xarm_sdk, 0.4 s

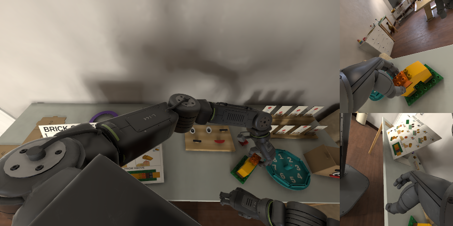R 264 -122 846, -1 0 -100, 7 100 0, 47, tips 13 9 104, 20 68 105, 5 69 105, -9 34 55, -18 32 50. L 485 -167 844, 1 0 -100, 36 93 1, 26, tips 14 -18 104, 20 -57 105, 5 -56 105, -9 -36 48, -17 -32 45. Base. Head 31 50. Camera 119 38 1406, 55 33 -77, 52 -86 0
right.set_servo_cartesian([263.7, -122.0, 846.4, 179.8, -0.4, 175.7])
right.set_gripper_position(491)
right.move_thumb(12.6, 9.4, 104.2)
right.move_index(19.9, 68.3, 105.4)
right.move_middle(5.5, 68.9, 105.0)
right.move_ring(-8.5, 34.2, 55.3)
right.move_little(-18.2, 32.3, 49.6)
left.set_servo_cartesian([484.9, -166.8, 844.1, 179.7, 0.4, 158.8])
left.set_gripper_position(274)
left.move_thumb(13.8, -17.9, 104.5)
left.move_index(20.3, -56.8, 105.0)
left.move_middle(5.2, -56.1, 105.4)
left.move_ring(-8.7, -36.0, 47.6)
left.move_little(-17.4, -31.8, 45.0)
base.move(0.0, 0.0, 0.0)
head.move(31.0, 50.3)

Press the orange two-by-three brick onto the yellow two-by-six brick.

right.set_servo_cartesian([263.9, -122.1, 846.4, 179.8, -0.4, 175.7])
right.move_thumb(13.0, 8.6, 104.3)
right.move_index(19.8, 68.0, 105.5)
right.move_middle(5.4, 69.0, 105.0)
right.move_ring(-8.5, 34.2, 55.4)
right.move_little(-17.9, 32.3, 49.6)
left.set_servo_cartesian([484.9, -166.2, 838.1, 179.6, 0.3, 158.8])
left.set_gripper_position(110)
left.move_thumb(17.7, -60.7, 84.5)
left.move_index(17.2, -37.8, 97.9)
left.move_middle(4.3, -36.1, 95.3)
left.move_ring(-8.6, -35.3, 50.8)
left.move_little(-17.5, -33.9, 45.7)
